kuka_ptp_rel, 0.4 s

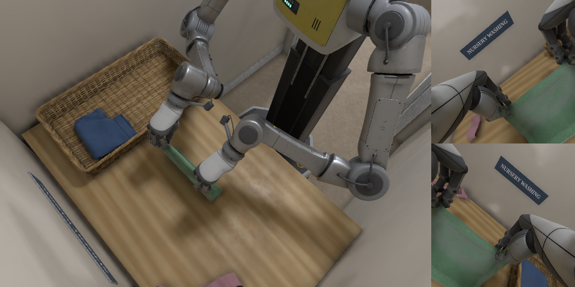R joints 28 15 -49 105 -2 -78 49, 616 -6 167, 15 3 -99, 97 21 15, 0, tips 16 39 136, 25 55 136, 6 56 136, -11 51 131. L joints 26 40 -53 118 1 -80 70, 592 173 167, 15 1 -99, -99 -4 -15, 0, tips 17 -40 135, 26 -56 136, 6 -56 137, -11 -51 132. Torso joints 872. Base. Camera 809 440 1089, -31 -34 -89, -80 60 6

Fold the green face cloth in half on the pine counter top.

R: PTP_REL {A1 0.93, A2 -0.96, A3 0.05, A4 -7.59, A5 -1.34, A6 7.19, A7 0.62}
R: GRIP(0.0)
L: PTP_REL {A1 0.49, A2 -1.49, A3 0.00, A4 -7.26, A5 -1.76, A6 6.26, A7 -0.12}
L: GRIP(0.4)
L: SET_index({index_x -0.3, index_y 1.0, index_z 0.1})
